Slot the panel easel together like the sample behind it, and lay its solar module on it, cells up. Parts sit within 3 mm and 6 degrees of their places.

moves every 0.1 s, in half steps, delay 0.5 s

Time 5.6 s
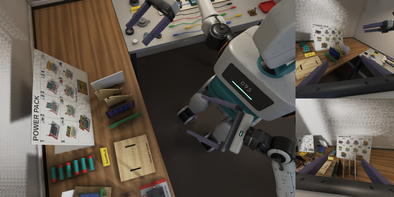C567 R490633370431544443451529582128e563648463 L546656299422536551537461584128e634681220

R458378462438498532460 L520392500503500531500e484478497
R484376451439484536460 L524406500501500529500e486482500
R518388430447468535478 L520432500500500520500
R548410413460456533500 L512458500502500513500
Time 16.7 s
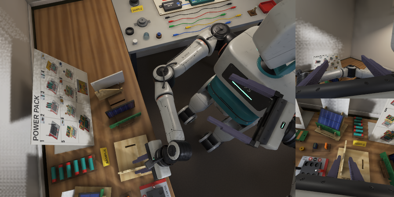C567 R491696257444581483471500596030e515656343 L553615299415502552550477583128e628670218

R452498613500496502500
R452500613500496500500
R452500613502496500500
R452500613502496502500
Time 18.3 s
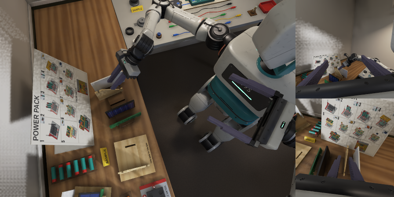C567 R458689346441575471456500590030e519655436 L553615299415502552550477583128e628671218

R496512497
R493528495
R487552492
R482570489500500498500
R481572491
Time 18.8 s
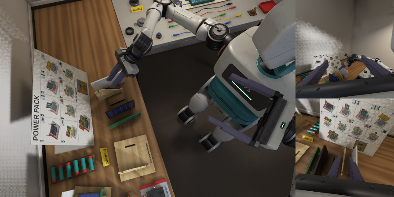C567 R457690347441576471456500590030e519655436 L553615299415502552550477583128e628670218

R483562493
R487548494
R491532494500500502470e497500495
R494518497e498496498
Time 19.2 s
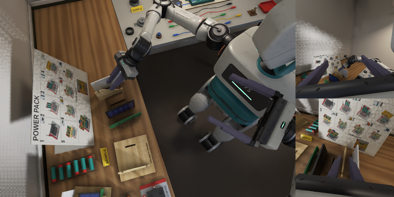C567 R455698346441576471456500590030e518657435 L553615299415502552550477583128e628670218

R498506500
hold
hold
hold
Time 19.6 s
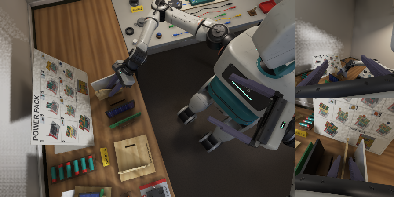C567 R452711344442576472456500590030e517659433 L553615299415502552550477583128e628670218

hold
R500488500
R500474500
R503454494
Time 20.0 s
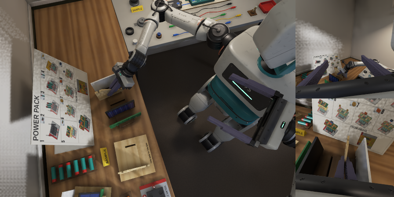C567 R451712344441576472456500590005e517659433 L553615299415502552550477583128e628670218

R508440487
R516430464
R525426439
R530430424500502500500
R533438416500506500500
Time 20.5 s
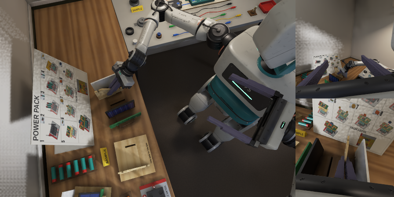C567 R451708344441576472456500590005e517658433 L553615299415502552550477583128e628670218

R534456409500508500500
R535476403500510500500e464494392
R538502401500510500500e474498392
R537522403500510502500e484506394
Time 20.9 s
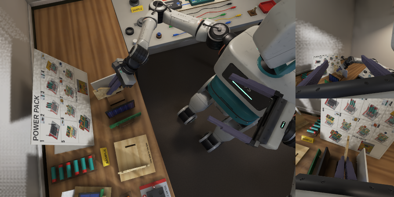C567 R455693334441576472456500590005e510658423 L553615299415502552550477583128e628670218

R539542407500510502500
R538552411500508500500
R539558416498508500500
R539558419498508500500
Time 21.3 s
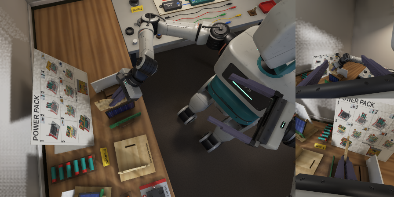C567 R463685314440576476462500593005e502657399 L553615299415502552550477583128e628670218

R535556431500506500500
R528548444500504502500
R518536465498502502500
R509524481498502500500
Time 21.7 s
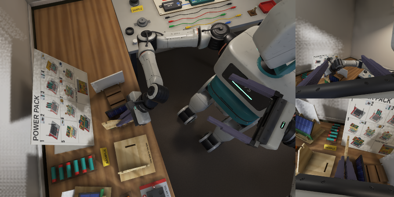C567 R471694294438576480469499595005e502661377 L553615299415502552550477583128e628670218

R503512492
hold
hold
hold
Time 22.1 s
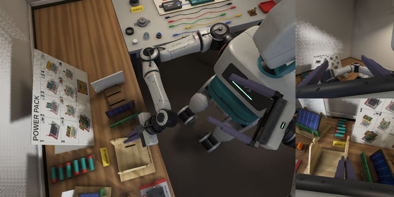C567 R478706280437576483474499596005e506666363 L553615299415502552550477583128e628670218

hold
R500504500
R500510500
R498512500
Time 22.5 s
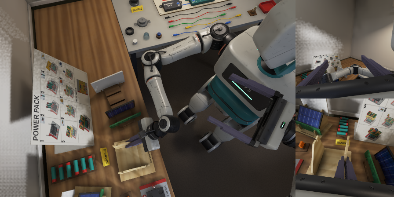C567 R479708278437576483474500597005e507667362 L553615299415502552550477583128e628670218

R498510500
R500510500
R500512500
R500510500
R500512502
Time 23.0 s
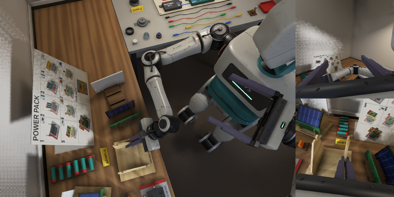C567 R479710278437576483474500597005e507667362 L553615299415502552550477583128e628670218

R500512502
R500510500
hold
R500502500
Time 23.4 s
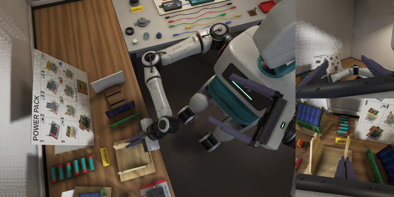C567 R479712278437576483474500597005e507669363 L553615299415502552550477583128e628670218

hold
hold
R500500500500500500525
hold
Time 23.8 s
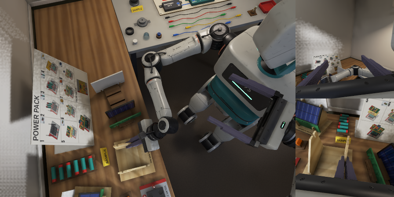C567 R479714278437576483474500597005e507669363 L553615299415502552550477583128e628670218

hold
hold
hold
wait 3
R504486501
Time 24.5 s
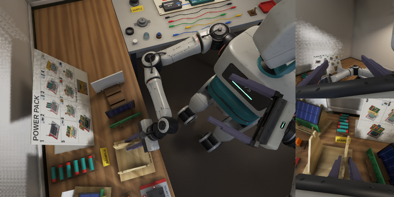C567 R479714278437576483474500597030e507669363 L553615299415502552550477583128e628670218

R511470504
R521444506500498498500e492460501
R526424513500496498500e489440502
R523412532503492492500e485442526
R512416557504486489500e480450557
R495438584504482489500e477468593
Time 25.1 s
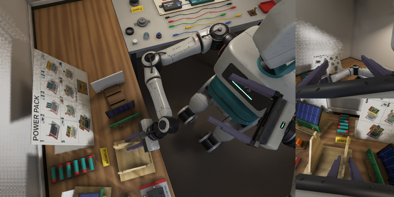C567 R480711278437576483474500597030e507668363 L553615299415502552550477583128e628670218

R480464604506482491500e484490615
R476484603503486494500e494500617
R480500592502488498500
R487510565
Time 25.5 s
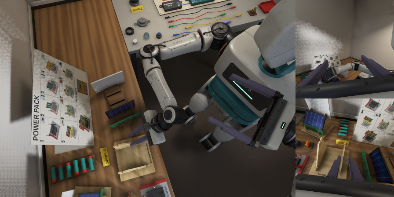C567 R485693285442579480468500595030e503656369 L553615299415502552550477583128e628671218

R489510537500498500500
R495506515
hold
hold
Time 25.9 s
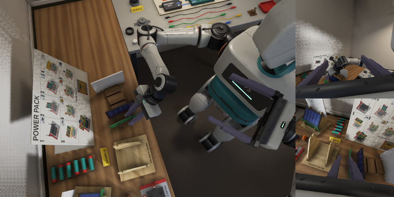C567 R481689307447581475457500590030e501655394 L553615299415502552550477583128e628670218

hold
hold
R498510500
R494524497
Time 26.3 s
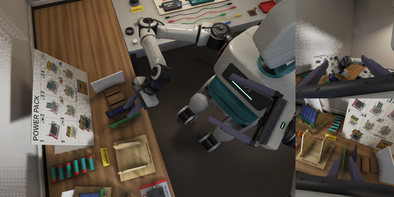C567 R479690312448581474456500590030e502656400 L553615299415502552550477583128e628670218

R489544496
R487560496
R485570493
R485570493
R487562494
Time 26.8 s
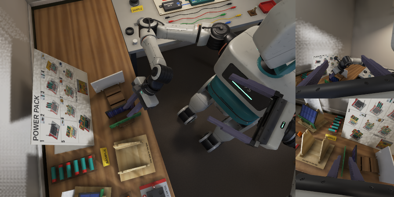C567 R479691312448581475456500590030e502657400 L553615299415502552550477583128e628670218

R489550494
R493538495
R496528497500500500470
R496514499
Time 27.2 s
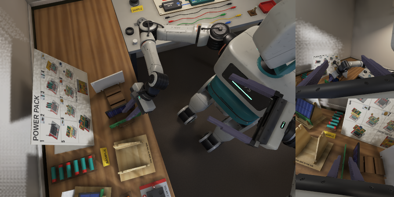C567 R476705310448581475456500590030e503663401 L553615299415502552550477583128e628670218

R498506500
hold
hold
hold
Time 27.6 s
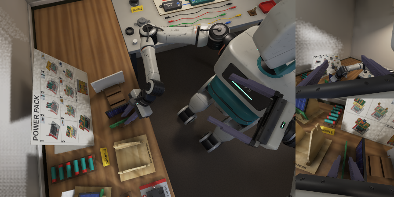C567 R474715309448581475456500590030e504667401 L553615299415502552550477583128e628670218

hold
hold
R500486500
R502470500500498500500
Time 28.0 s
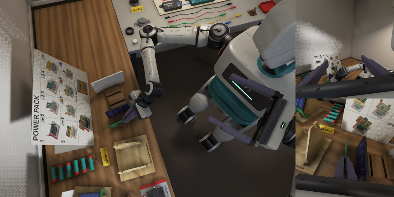C567 R474716309448581475456500590005e504667401 L553615299415502552550477583128e628670218

R505446497500490500500e495468503
R508424489500480500500e495460505
R519406471500462500500
R533402453500446500500
R544414437500434498500
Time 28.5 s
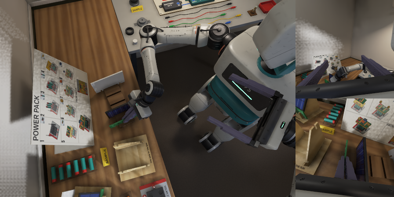C567 R474713309448581474456500590004e504666401 L553615299415502552550477583128e628670218

R550436426500428498500
R551468420498428500500
R551498418498428500500
R552530414500428500500
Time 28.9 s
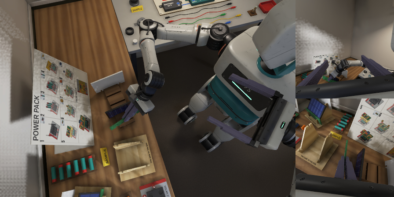C567 R478694303456581462433499575004e503658402 L553615299415502552550477583128e628670218

R548554413498430502500
R540568426498438502500
R528568444498450502500
R516554466500466500500
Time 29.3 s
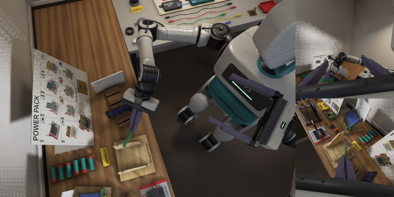C567 R489686286483582445404500529004e502656394 L553615299415502552550477583128e628670218

R507536485500480500500
R503516494
R502504498500498502500
R500500500
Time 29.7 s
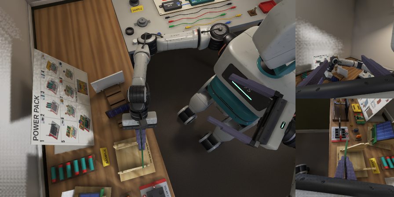C567 R498699270510581443401500483004e502664380 L553615299415502552550477583128e628670218

hold
hold
hold
hold
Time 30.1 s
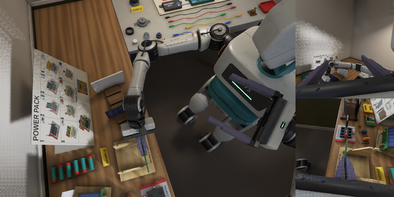C567 R499704268515581444403500474004e503666377 L553615299415502552550477583128e628670218

R498498500
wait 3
R500504500
R500508500
R500510500
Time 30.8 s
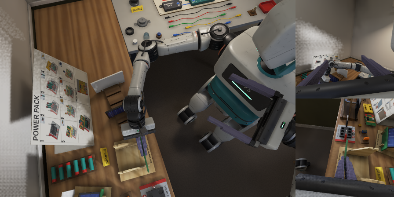C567 R499704268515582444403500474004e503666377 L553615299415502552550477583128e628670218

R500512500
R500512500
R500512500
R500512500
R500512500
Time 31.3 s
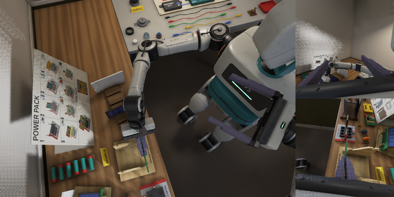C567 R499705267515582444403500474004e503666377 L553615299415502552550477583128e628670218

R498510500
R498510500
R500510500
R500512500
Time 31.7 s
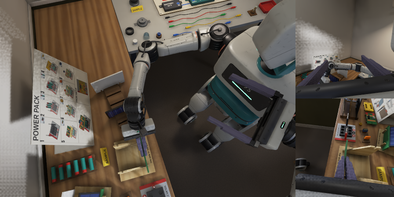C567 R499708267515582444403500474004e503668377 L553615299415502552550477583128e628670218

R500512500
R500512500
R500516500
R500512500
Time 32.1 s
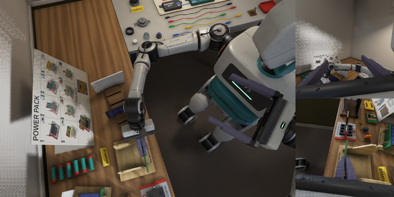C567 R498710267515582444403500474004e503669378 L553615299415502552550477583128e628670218

R500510500
R500508500
hold
hold
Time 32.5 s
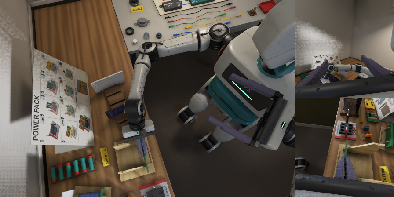C567 R498713267515582444403500474004e504670378 L553615299415502552550477583128e628670218

hold
R500502500500500500525
hold
R500500500
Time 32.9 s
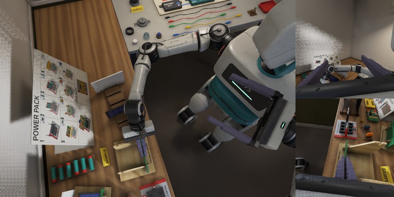C567 R498714267515581444403500474004e504671378 L553615299415502552550477583128e628670218

hold
hold
hold
hold
hold
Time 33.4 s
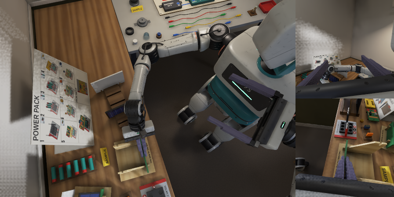C567 R498715267515582444403500474026e504671378 L553615299415502552550477583128e628670218

R499490504
R496476509
R493454519500506500500
R486436532500514500500
R476430555500524500500
R464434575500532500500
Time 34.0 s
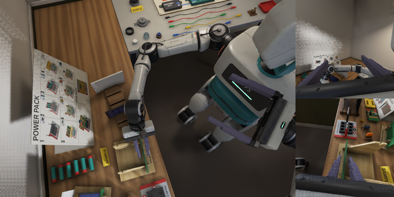C567 R498714267515581444403500474029e504670378 L553615299415502552550477583128e628670218

R458446588498540500500
R455458596496544499500
R452468599494546499500
R450472601494546501500e525476600
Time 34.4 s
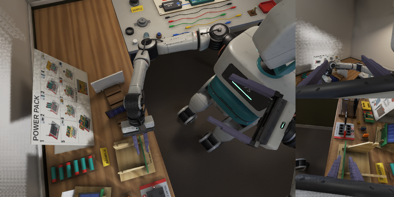C567 R496703273510581443402499482029e502665386 L553615299415502552550477583128e628670218

R451478603494546501500
R451480607494548501500
R451484607495548503500
R451486607495546503500
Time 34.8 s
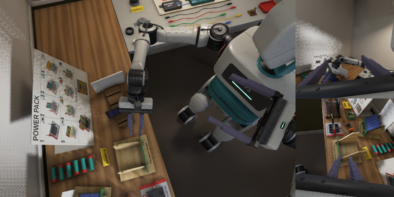C567 R487692293492580440401499513029e504661407 L553615299415502552550477583128e628671218

R450490609495546503500
R448494611495546503500
R446500608495544505500
R447506604497540506500
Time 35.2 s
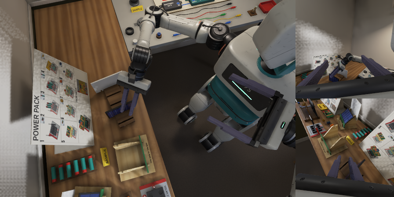C567 R476687316469576443412500547029e512656427 L553615299415502552550477583128e628670218

R451514591497534506500
R457520574497528504500
R469518549500520502500
R481514527502512502500
